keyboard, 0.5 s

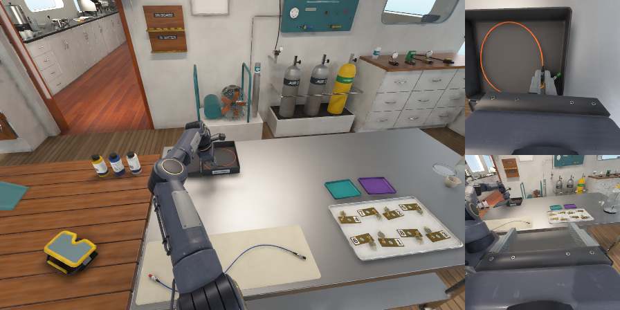R 400 415 -92, -8 19 98, 100 -2 9, 110. L -84 665 776, 29 94 16, 8 14 -99, 6. Base. Head 56 38. Camera 699, 0 62 79, 100 0 0

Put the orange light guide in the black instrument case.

L> f1 x6
